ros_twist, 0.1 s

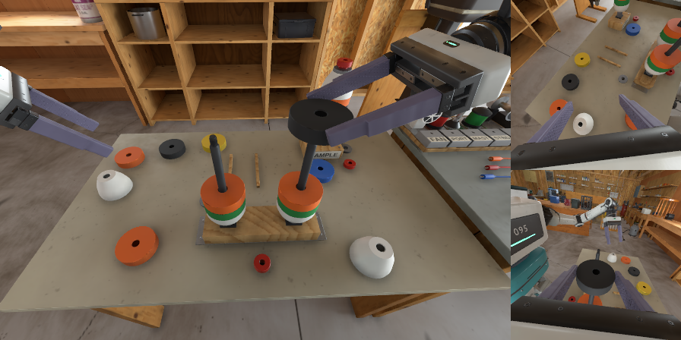R 407 -100 337, -6 90 -43, 100 7 0, 88. L 503 346 226, 34 -39 -85, -75 -66 0, 110. Base. Head 0 46. Camera 150 0 490, 69 0 -72, 0 -100 0

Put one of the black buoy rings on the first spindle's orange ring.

right_twist: {linear: {x: 0.001, y: 0.000, z: -0.011}, angular: {x: 0.00, y: 0.00, z: 0.00}}
right_gripper: {position: 0.076}
left_twist: {linear: {x: 0.021, y: 0.006, z: -0.020}, angular: {x: 0.01, y: -0.08, z: 0.08}}
left_gripper: {position: 0.107}
cmd_vel: {linear: {x: 0.000, y: 0.000}, angular: {z: 0.00}}
head: {pan: 0.00, tilt: 0.00}
